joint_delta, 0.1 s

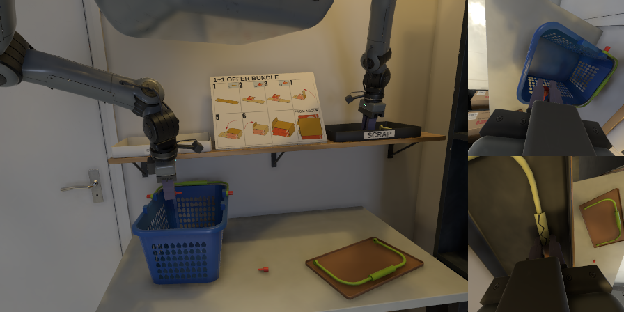R joints 5 105 -72 74 -15 24 -152, 193 -811 1193, 17 -10 -98, -84 51 -20, 16. L joints 65 9 -109 101 -60 -46 -121, 352 -45 1105, 31 -15 -94, 85 -40 34, 13. Torso joints 770. Base. Camera -351 247 1372, 78 -58 -23, -61 -79 -5

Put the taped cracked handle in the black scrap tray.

R498494503498499493498511 L500500500500500500500487 B500500500
